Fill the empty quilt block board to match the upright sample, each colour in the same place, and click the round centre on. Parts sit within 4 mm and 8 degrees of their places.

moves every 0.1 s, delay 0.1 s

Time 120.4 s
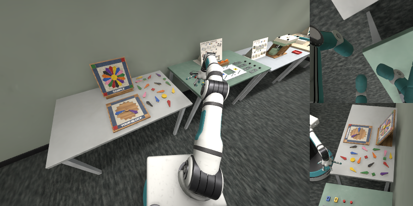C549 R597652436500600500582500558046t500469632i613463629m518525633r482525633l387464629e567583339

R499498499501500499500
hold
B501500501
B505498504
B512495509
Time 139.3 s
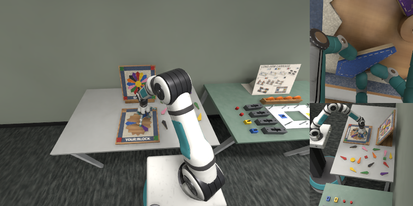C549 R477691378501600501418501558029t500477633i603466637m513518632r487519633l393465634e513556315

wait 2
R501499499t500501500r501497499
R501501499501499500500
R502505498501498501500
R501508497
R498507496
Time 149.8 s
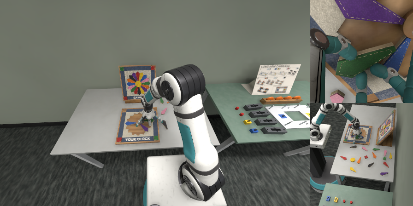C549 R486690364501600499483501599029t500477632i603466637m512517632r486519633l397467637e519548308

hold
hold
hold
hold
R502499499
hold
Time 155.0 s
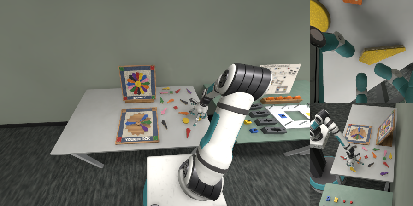C549 R591687377499600500598500481040t500472633i613463629m516523633r484523633l388464629e563549312

R520507502500510499500l500500501
R509504501
R502500500501501500500
hold
R500499499
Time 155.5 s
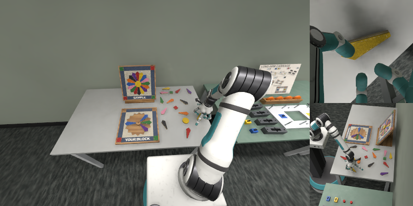C549 R599690378500600500595500468040t500472633i613463629m516523633r484523633l388464630e569553314

R500501500500500499500l499499499
R500507500
R499514500
R499517500l499500499
R499516500t500502500m499498500r501498500
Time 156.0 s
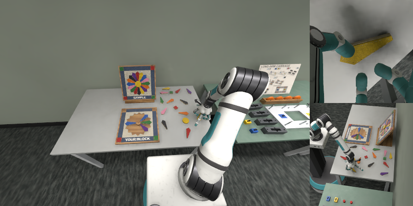C549 R599694378500600500595500468040t500472633i613463629m516523633r484523633l388463630e570555316

R499512500t500505500m497495500r503495500
R499507499t500505500
Rt500505500m497495499r503495499
R500500499t500504500m497495499r503495499
Rt500499500m497496500r500499499
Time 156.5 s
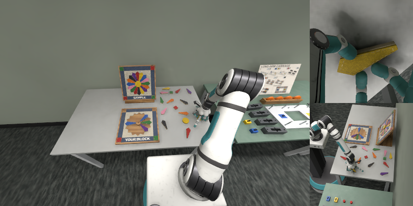C549 R599698379500600500595500468030t500476633i613463629m513518633r486519634l389464631e571558319

R500500499t500501498i499500501m499499499r501498498l499500499
Rt500502498i496501504r501498498l501500501
Rt500504498i494502505m500499499l502501502
Rt500503499i495502504
Rl502501501
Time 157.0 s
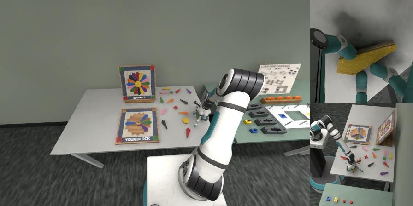C549 R599699379500600500595500468029t500476633i608464633m512517633r487519633l390464632e571558319

Ri497501502r501497499l502500501
R499500499
Ri497501502r500497499l504501503
hold
hold
R500495499
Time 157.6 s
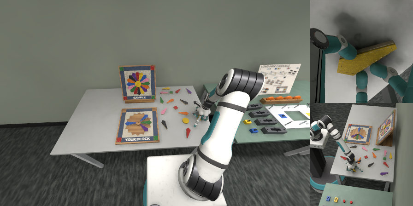C549 R599699379500600500595500468029t500476633i604466636m512517633r487519633l395466635e571558319

R498490499
R493482497500498500500
R485477495500497500500
R471473491500494500500
R456475487500491500500
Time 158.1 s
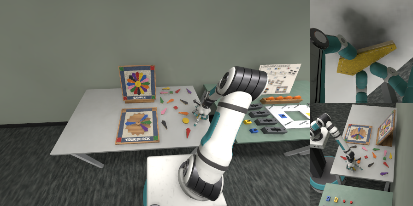C549 R596692378500600500596500470029t500476633i603466636m512517633r487519633l396466637e567553315

R444484484500489500500
R438494482500488501500
R435499481500487501500
R435500481500487501500
R435500481500487501500
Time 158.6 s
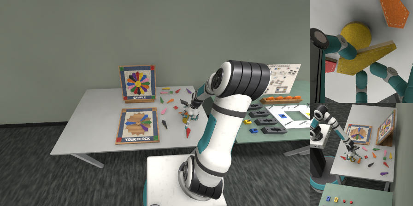C549 R567685369501600501600499490029t500476633i603466636m512517633r487519633l396466637e553544306

R435500482500487501500
R434500482500486501500
R434500481500486501500
R435499481500487501500
R435499482500487502500
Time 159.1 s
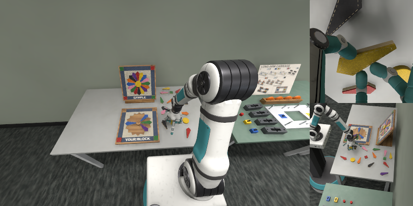C549 R532686359501600501599499515029t500476633i603466636m512517633r487519633l396466637e539540300

R435500482500487502500
R435500482500487502500
R435501481500486501500
R436502482500487501500
R441505484500488502500
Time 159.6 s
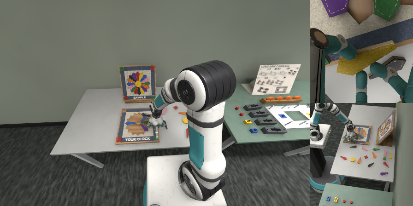C549 R497686350500600501592499539029t500476633i603466636m512517633r487519633l396466637e526540297

R450508486500490502500
R464509490500493501500
R478507494500495501500
R490504497
hold
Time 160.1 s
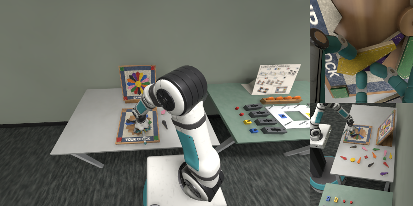C549 R475690343500600501585500553029t500476633i603466636m512517633r487519633l396466637e514544297

hold
hold
hold
hold
R502499500
hold
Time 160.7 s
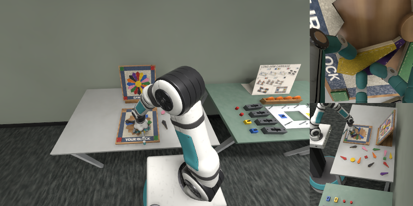C549 R474690343499600501584500554029t500476633i603466636m512517633r487519633l396466637e514545297

hold
hold
R501502499
R501506500
R500507502
R499506505
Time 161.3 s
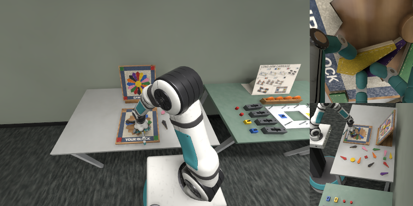C549 R474692343499600501584500554029t500476633i603466636m512517633r487519633l396466637e513546299

R498503507
R497500507
R498499504
R500500501
hold
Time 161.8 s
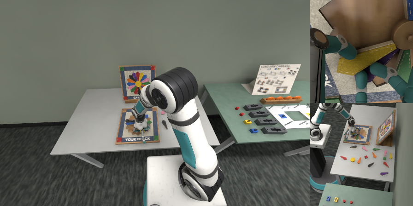C549 R472694346499600501584500554029t500476633i603466636m512517633r487519633l396466637e511547301

R501500499r500498499
R501501499t500501500m500499500r500499500
Rt500499500m500501500r500501500
Rm501501500
R501500499499500500500t500498500r499502500
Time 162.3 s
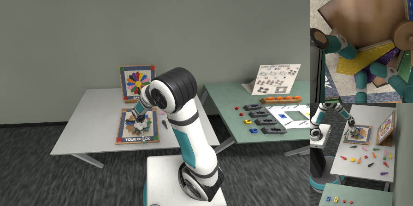C549 R472694346499600501584500554029t500476633i604466636m512517633r487518633l396466637e511548301

Rt500498500m501502500
R501499500t500496500m502503500r497504501
R501496500m503504500r496505501
R501494499500500500500r496505501
R501495499i501500500r498502500l499500499
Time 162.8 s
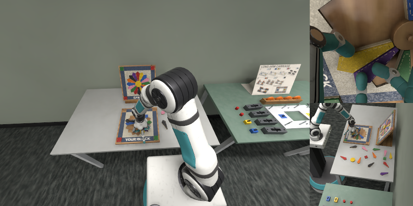C549 R472693346499600501584501554038t500471633i604466636m514520633r484523633l396466637e511547301

R501497499i505498497m502502500l495499496
Rt500501500i506498495r501499499l493498495
Ri506498495m501501500l493498494
R502498500l495498496
R507492501500501500500i502499498
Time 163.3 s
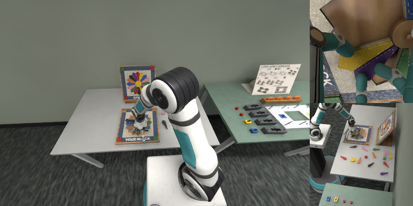C549 R472693346499600500584501554040t500472633i609465633m517522633r483523633l390464631e512547301

R514486503501503500500i504499496r500499500
R526482507501505500500
R538483511501507500500
R548490515501509500500
R554497516502511500500
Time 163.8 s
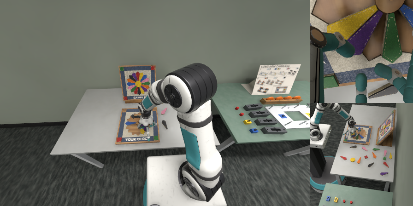C549 R485686351498600502589501546040t500472633i610465632m517522633r483523633l387463629e520543298

R556501516502512500500
R556502517502511500500
R551506515501510500500
R544510513502509500500
R532511509501506499500
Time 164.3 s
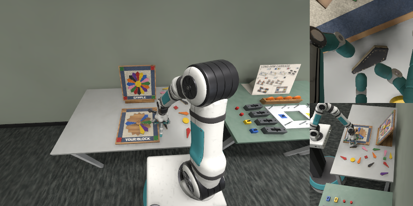C549 R513687360498600505596501528040t500472633i610465632m517522633r483523633l388463630e531541301

R520509505501503499500
R509504502
hold
hold
hold
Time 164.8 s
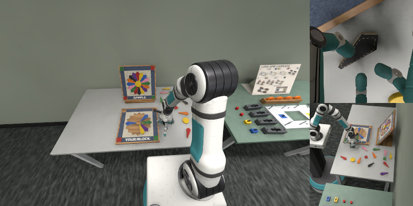C549 R520691362499600506597500524040t500472633i610465632m517522633r483523633l388463630e534543304

R501507500
R500514500
R500516500500499500500
R500514500t500502500m499499500r501499500
R501510499t500506500m497496500r503496500
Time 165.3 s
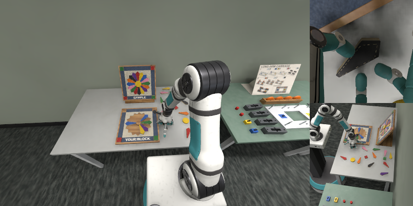C549 R520696362499600506597500524040t500472633i610465632m516522633r483523633l388463630e533545308

R501506499
R501503499t500505500m497496500r503496500
Rt500500499m500499500r503496500
R501501499500500500500t500501499m499499499r501500500
Rt500502498i501500499m499497498r501499499l501500501
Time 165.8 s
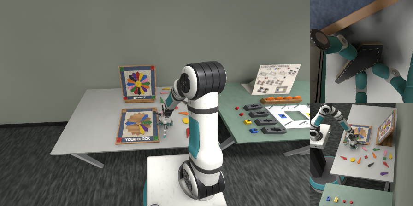C549 R519699362498600507597500525031t500476633i610464631m514520633r487518633l388463630e532547311

Ri499500501r500500499l503501502
Rr500499499l504501503
R501499499i498500502l503501503
R501495499l505502504
R500490499
R494483500499499500500
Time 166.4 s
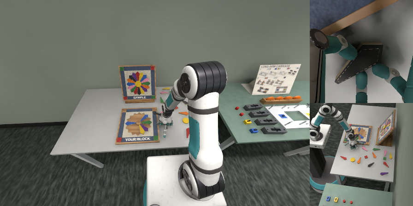C549 R519698362498600507597500525031t500477633i610464632m514520633r487519633l391464633e532546310

R485476502500497500500l502501502
R470473506500494499500
R456474509500492499500
R444484511499490500500
R437494513499489500500i499501501r499498499l499500499
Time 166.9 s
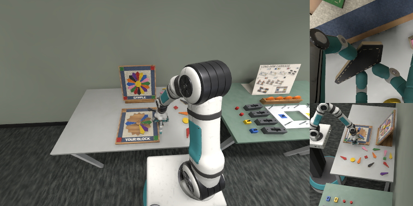C549 R507687365499600506595499532031t500477633i609464633m514520633r487519632l396466637e529543303

R435499514499488500500
R434500513500488500500
R434500513500488500500m500497499l501500500
R435502513499488500500
R441506512499489501500
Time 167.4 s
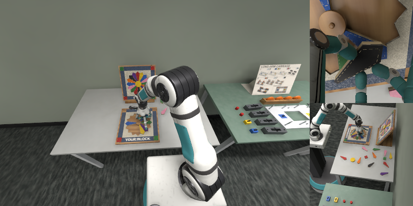C549 R472686372500600505586498552031t500476633i608465634m514520633r486518632l395466636e513551309

R450510510500490501500
R465510507500493501500
R479508504500496501500
R491503501500498501500
R498500500
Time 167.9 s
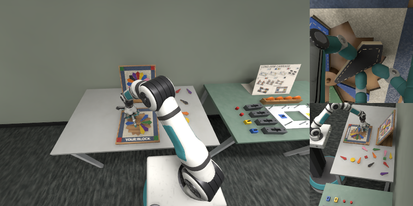C549 R449691376499600503577499564031t500476633i608465634m514520633r486518632l397467636e501563314

hold
hold
hold
R502502500
R502506499501499501500
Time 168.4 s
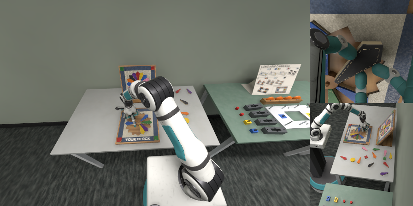C549 R448691377499600503576499565031t500476633i608465634m514520633r486518632l397467636e500563314

R504507497
R506505495
R507502494
R507500494
R505499496
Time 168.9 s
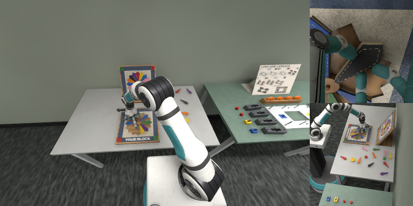C549 R450694375498600504576499565031t500476633i608465634m514520633r486518632l397467636e501563314

R503500498
R501502499
R500503499t500502499r500499500
R500503499t500501500m500499500r501500500
Rt500499500m500501500r500501500
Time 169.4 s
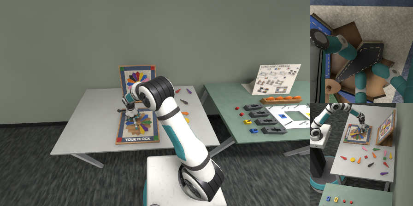C549 R451695374498600504576499565031t500477633i608465634m514519633r486518632l396467636e501563314

Rm501501500
Rt500498500r499501500
Rm501502500r498501500
Rt500497500m502503500r497503500
R502496499t500497500
R501493499
R501494499i501500499l499500500
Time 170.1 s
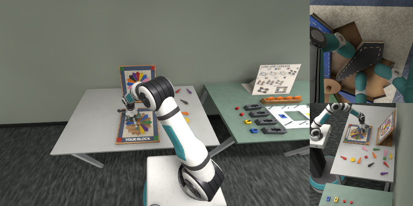C549 R451695374498600504576499565038t500473633i608465634m516523633r484521632l396466636e501563314

Ri503499498l495498497
Ri504498496r500501501l494498495
Rl494498495
R501498500i502499498r500501500
R501494500i504499496l497499497
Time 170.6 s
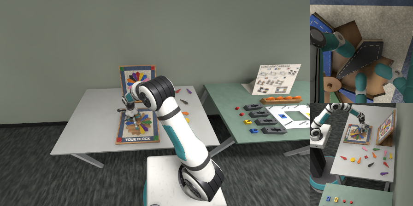C549 R451694374498600504576499565040t500472633i609464632m517523633r483522633l390464631e501563314

R502490499i504499496
R507486500500503500500
R514485502499506500500i503499497
R526484506499512501500i502499498l499500499
R537485508498517501500
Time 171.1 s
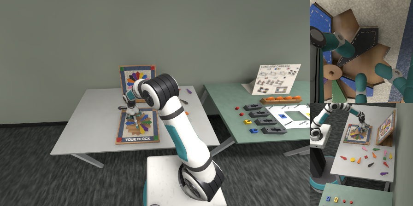C549 R455689375498600503580500560040t500472633i610464631m517523633r483522632l388464630e504560313

R547490511498522500500i503499497
R553496512497525500500
R556499513497526500500
R556499513498526500500
R555499513498526500500
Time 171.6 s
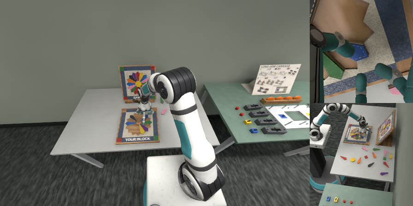C549 R481686382498600500598502521040t500472633i611464631m517523633r483522632l387464629e516554315

R555499514498526499500
R555500515497526499500
R553501515497525499500
R548505514498523499500
R541508513499520499500
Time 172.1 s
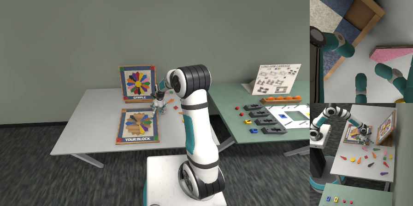C549 R509686390497600496597502474040t500472633i611464631m517523633r483522632l387464629e528554319

R529508510499515499500
R518506506499509499500
R509503502500504499500
hold
hold
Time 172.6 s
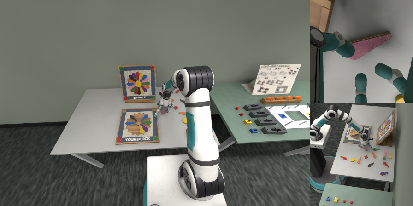C549 R520690394497600495589500455040t500472633i611464631m517523633r483522632l387464629e534557324

hold
R500507500
R500514500
R500517499500499500500
R500515499t500502499i502500498m499498499r501499500
